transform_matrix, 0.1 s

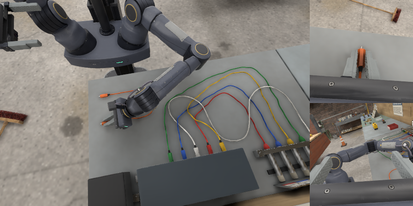R 318 -102 1195, -7 100 -7, 97 5 -22, 110. L 533 16 893, 9 -80 -60, -99 -11 0, 14. Camera 737 206 1495, -40 3 -91, 11 99 -2
right matrix: 0.213 0.975 -0.068 0.318 0.083 0.051 0.995 -0.102 0.974 -0.218 -0.070 1.195; gripper: 0.110
left matrix: 0.062 -0.994 0.088 0.533 -0.595 -0.107 -0.797 0.016 0.802 -0.003 -0.598 0.893; gripper: 0.014

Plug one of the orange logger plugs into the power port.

right matrix: 0.212 0.975 -0.067 0.318 0.083 0.051 0.995 -0.102 0.974 -0.216 -0.070 1.195
left matrix: 0.092 -0.988 0.126 0.536 -0.591 -0.156 -0.791 0.026 0.801 -0.001 -0.598 0.929; gripper: 0.000
